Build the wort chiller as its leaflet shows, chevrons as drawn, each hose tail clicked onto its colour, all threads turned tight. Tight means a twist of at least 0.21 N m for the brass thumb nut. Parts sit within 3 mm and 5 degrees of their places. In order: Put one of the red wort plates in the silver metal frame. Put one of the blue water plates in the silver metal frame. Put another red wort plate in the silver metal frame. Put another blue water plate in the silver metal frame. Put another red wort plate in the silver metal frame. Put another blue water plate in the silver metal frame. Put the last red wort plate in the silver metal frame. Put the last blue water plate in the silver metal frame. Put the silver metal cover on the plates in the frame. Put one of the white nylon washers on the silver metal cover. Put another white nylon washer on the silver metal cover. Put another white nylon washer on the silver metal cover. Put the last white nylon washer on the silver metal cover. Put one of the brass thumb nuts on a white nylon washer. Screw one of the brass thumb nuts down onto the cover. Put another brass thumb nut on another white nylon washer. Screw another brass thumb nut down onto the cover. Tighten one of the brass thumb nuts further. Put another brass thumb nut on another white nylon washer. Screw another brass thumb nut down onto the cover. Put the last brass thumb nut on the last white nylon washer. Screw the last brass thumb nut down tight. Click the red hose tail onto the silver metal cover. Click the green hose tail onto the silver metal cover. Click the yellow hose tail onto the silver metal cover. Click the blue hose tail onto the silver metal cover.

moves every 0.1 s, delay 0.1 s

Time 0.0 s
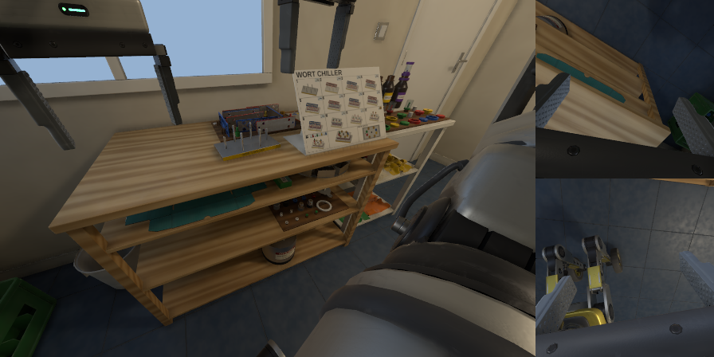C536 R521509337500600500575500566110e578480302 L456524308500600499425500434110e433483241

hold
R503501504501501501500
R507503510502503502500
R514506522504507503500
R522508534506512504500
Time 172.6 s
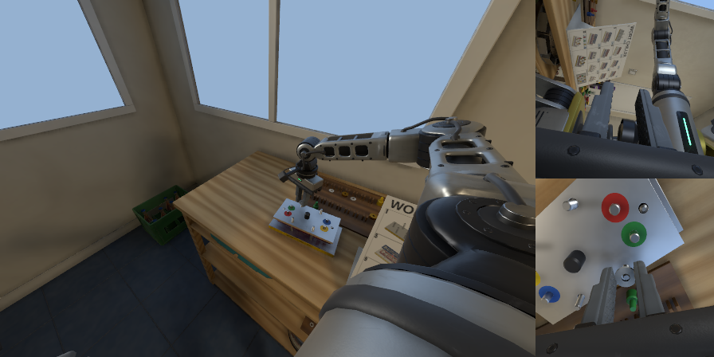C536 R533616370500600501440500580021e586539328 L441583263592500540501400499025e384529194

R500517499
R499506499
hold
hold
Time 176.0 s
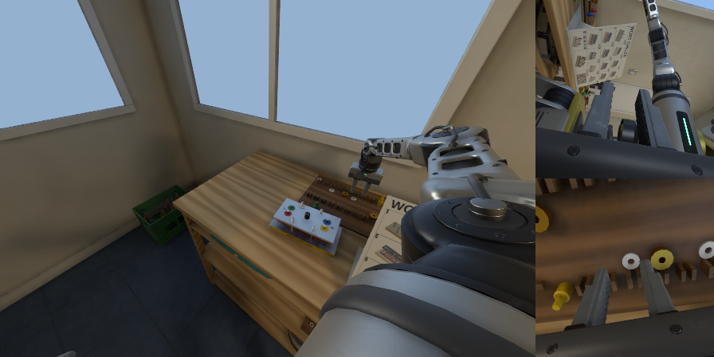C536 R597626393503600505415500552032e589541325 L441583263592500540501400500025e384529193

R502517503
R501515501
R499511501
R497509501
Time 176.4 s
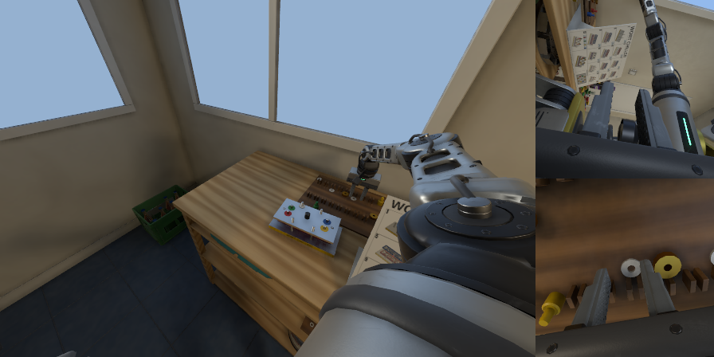C536 R598633394503600505415500552032e584546328 L441583263592500540501400500025e384529193

R497507502
R497505502
hold
R499501501
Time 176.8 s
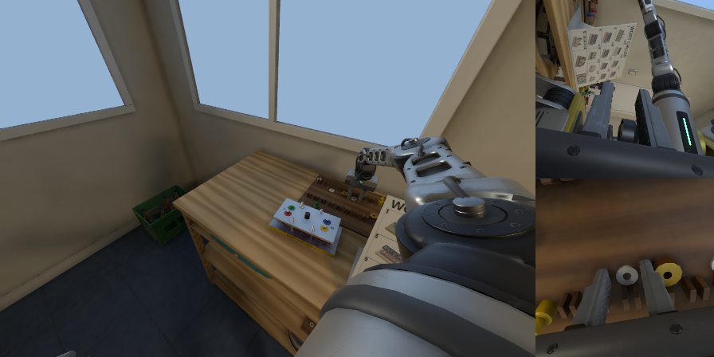C536 R596635395503600505415500552032e582548329 L441583263592500540501400500025e384529193

hold
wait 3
R500501500
R500502500500500500468
R500502500
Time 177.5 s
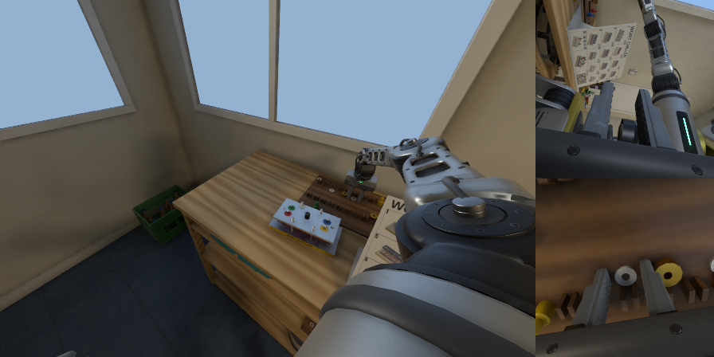C536 R596635395503600505415500552032e581549329 L441583263592500540501400500025e384529193

hold
hold
R500500500
R500495500
R500487499
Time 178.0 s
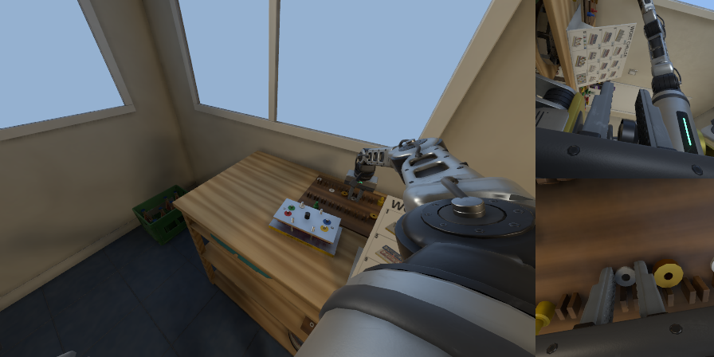C536 R596636395503600505415500552022e581549329 L441583263592500540501400500025e384529193

R498474497
R493466493
R482469484
R471478474
